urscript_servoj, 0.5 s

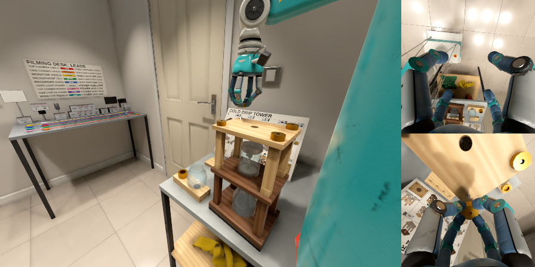R joints 30 118 -32 122 -68 75 -156, 305 -474 355, 1 0 -100, 100 0 1, 18, tips 0 -13 123, 17 0 122, 0 18 122, -15 0 122. L joints 69 85 -32 128 -63 109 117, 307 320 453, 1 0 -100, 63 77 0, 77, tips 0 45 123, 45 0 123, 0 -46 123, -46 0 123. Torso joints 511. Base. Head -50 20. Camera 136 -71 406, 61 -72 -34, -77 -64 0
servoj([0.5205, 2.0601, -0.5639, 2.1362, -1.1810, 1.3046, -2.7273]) # right
rq_move(219) # right
set_thumb([0.000, -0.013, 0.123]) # right
set_index([0.017, 0.000, 0.122]) # right
set_middle([0.000, 0.018, 0.122]) # right
set_ring([-0.015, 0.000, 0.122]) # right
servoj([1.2052, 1.4763, -0.5515, 2.2399, -1.0961, 1.9023, 2.0474]) # left
rq_move(98) # left
set_thumb([0.000, 0.045, 0.123]) # left
set_index([0.045, 0.000, 0.123]) # left
set_middle([0.000, -0.046, 0.123]) # left
set_ring([-0.046, 0.000, 0.123]) # left
set_torso([0.511])
set_base([0.000, 0.000, 0.0000])
set_head([-0.8712, 0.3481])

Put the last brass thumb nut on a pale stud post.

servoj([0.4850, 2.0339, -0.5969, 2.1599, -1.2405, 1.2456, -2.7027]) # right
rq_move(249) # right
set_thumb([0.000, 0.018, 0.098]) # right
set_index([-0.024, 0.000, 0.084]) # right
set_middle([0.000, -0.024, 0.085]) # right
set_ring([0.025, 0.000, 0.084]) # right
servoj([1.2045, 1.4771, -0.5510, 2.2402, -1.0958, 1.9018, 2.0468]) # left
set_base([0.000, 0.000, 0.0001])
